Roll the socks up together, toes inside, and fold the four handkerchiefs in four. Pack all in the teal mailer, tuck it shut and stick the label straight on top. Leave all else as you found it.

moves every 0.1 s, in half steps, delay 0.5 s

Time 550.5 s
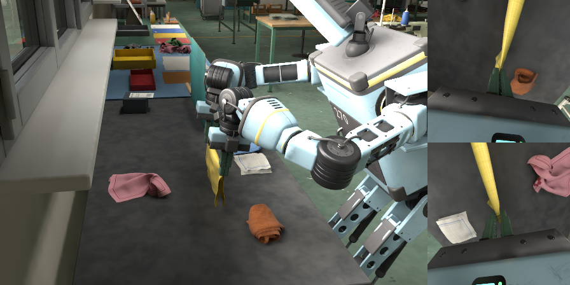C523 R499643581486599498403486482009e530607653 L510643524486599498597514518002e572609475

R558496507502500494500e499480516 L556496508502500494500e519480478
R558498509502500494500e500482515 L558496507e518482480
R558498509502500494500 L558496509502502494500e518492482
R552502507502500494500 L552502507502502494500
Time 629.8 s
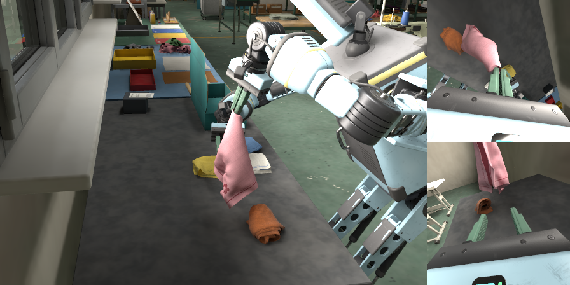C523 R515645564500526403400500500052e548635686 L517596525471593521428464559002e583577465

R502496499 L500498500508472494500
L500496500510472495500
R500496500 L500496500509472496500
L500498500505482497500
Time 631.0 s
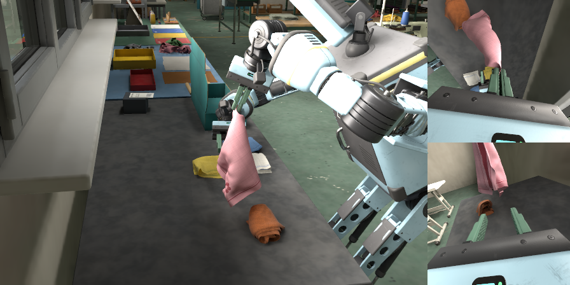C523 R516643563500525403400500500052e547634686 L518595526469593521407466513002e584576465

hold
hold
hold
hold
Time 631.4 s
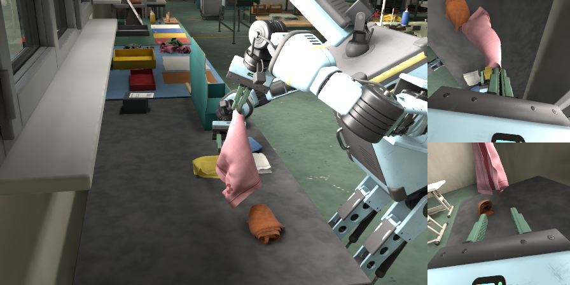C523 R516643563500525403400500500052e547634686 L518595526469593521407466513002e584576465

hold
hold
hold
hold
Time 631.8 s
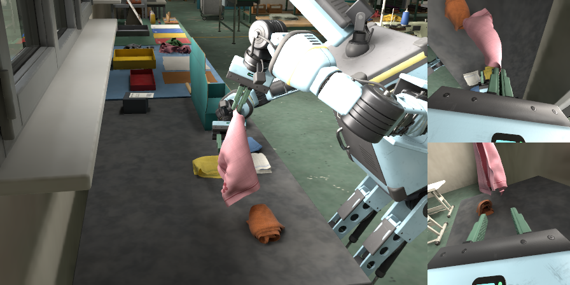C523 R516643563500525403400500500052e547634686 L518595526469593521407466513002e584576465

hold
hold
hold
hold
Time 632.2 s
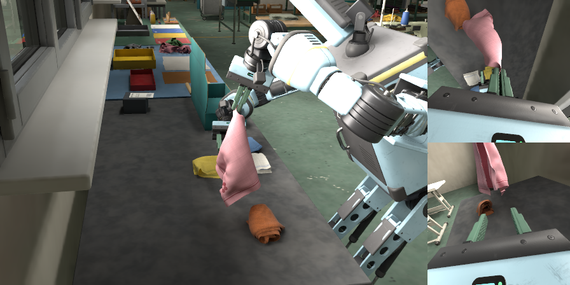C523 R516643563500525403400500500052e547634686 L518595526469593521407466513002e584576465

hold
hold
hold
hold
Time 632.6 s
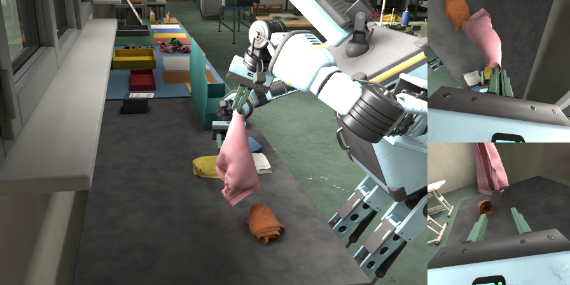C523 R516643563500525403400500500052e547634686 L518595526469593521407466513002e584576465

hold
hold
hold
hold
hold
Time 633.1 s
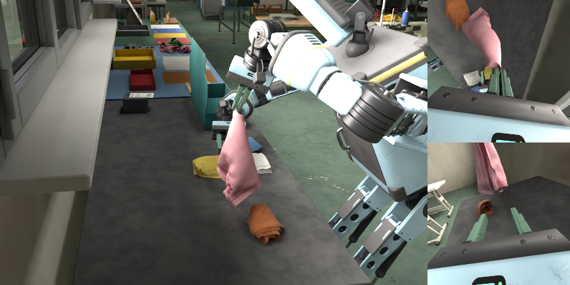C523 R516643563500525403400500500052e547634686 L518595526469593521407466513002e584576465

hold
hold
hold
hold
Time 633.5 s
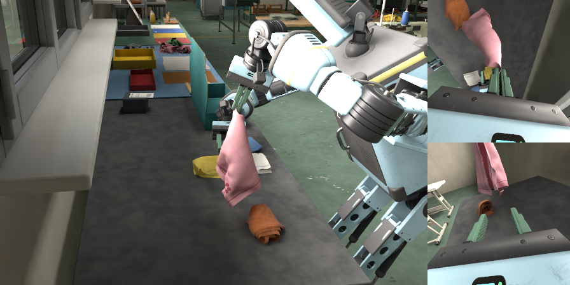C523 R516643563500525403400500500052e547634686 L518595526469593521407466513002e584576465

hold
hold
hold
hold
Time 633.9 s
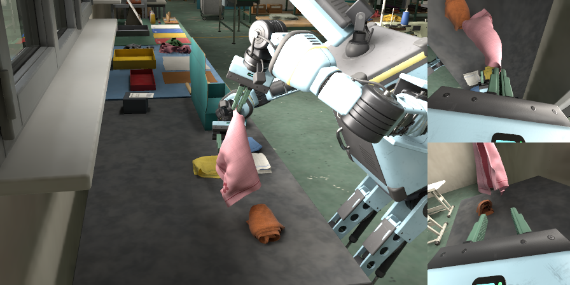C523 R516643563500525403400500500052e547634686 L518595526469593521407466513002e584576465

hold
hold
hold
hold
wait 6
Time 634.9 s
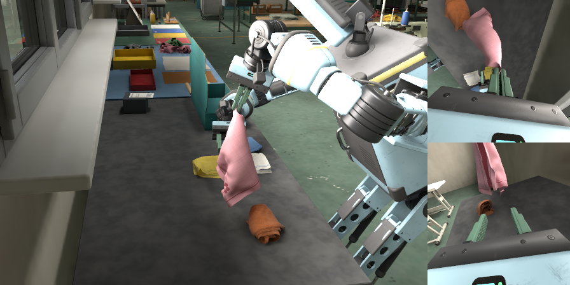C523 R516643563500525403400500500052e547634686 L518595526469593521407466513002e584576465

hold
hold
R501500482496492501496
R504498466494484500494
